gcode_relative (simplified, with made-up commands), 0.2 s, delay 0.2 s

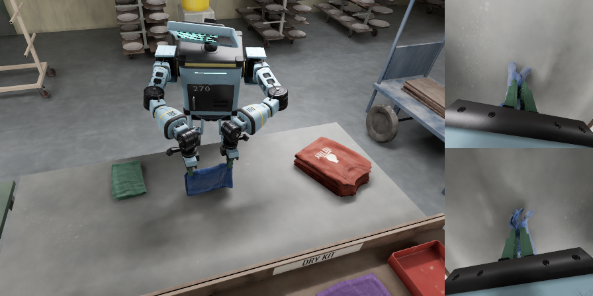R 621 -88 968, 1 0 -100, -96 -30 -1, 7. L 563 99 969, 1 1 -100, 96 29 1, 8. Base. Camera 1621 26 2004, -75 3 -66, 1 100 3

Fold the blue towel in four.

T1 G91 G1 X-6.9 Y-1.7 Z-11.2 A0.6 B-1.5 C-0.3 S4.8
T2 G91 G1 X-7.0 Y-2.3 Z-10.6 A0.3 B-1.4 C-0.2 S5.9
